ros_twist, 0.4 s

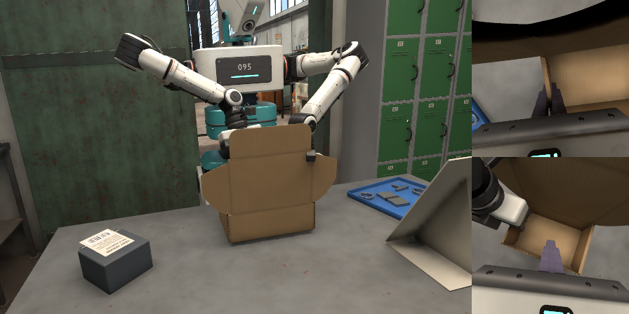R 441 -63 127, 42 13 -90, 22 -98 -4, 0. L 474 70 34, -1 0 -100, -2 -100 0, 8. Base. Camera 1277 -293 460, -94 20 -28, 23 97 -6

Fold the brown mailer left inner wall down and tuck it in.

right_twist: {linear: {x: -0.036, y: 0.144, z: -0.006}, angular: {x: 0.12, y: -0.63, z: 0.32}}
right_gripper: {position: 0.000}
left_twist: {linear: {x: 0.000, y: 0.000, z: 0.000}, angular: {x: 0.00, y: 0.00, z: 0.00}}
left_gripper: {position: 0.006}
cmd_vel: {linear: {x: 0.000, y: 0.000}, angular: {z: 0.000}}
